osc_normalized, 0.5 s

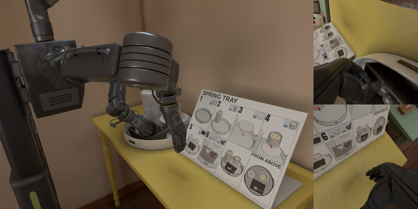R 366 -274 155, -8 52 -85, 21 -83 -52, 81, tips 13 -11 103, 18 89 104, 3 89 105, -11 90 102, -24 88 86. L 392 -3 69, 63 39 -67, -25 92 30, 10, tips 13 -29 104, 18 -51 105, 4 -51 105, -11 -47 102, -23 -48 92. Base. Camera 9 -846 517, 45 83 -32, 86 -50 -10

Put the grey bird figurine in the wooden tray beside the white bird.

[0.000, 0.000, 0.000, 0.000, 0.000, 0.000, -1.00, 0.000, 0.000, 0.000, 0.000, 0.000, 0.000, 0.000, 0.000, 0.000, 0.000, 0.000, 0.000, 0.000, 0.000, 0.000, 0.000, 0.000, 0.000, 0.000, 0.000, 0.000, 0.55, 0.000, 0.050, 0.007, 0.000, -0.040, 0.006, 0.000, -0.033, 0.006, 0.000, -0.027, 0.000, 0.000, -0.027, 0.000, 0.000, 0.000, 0.000]
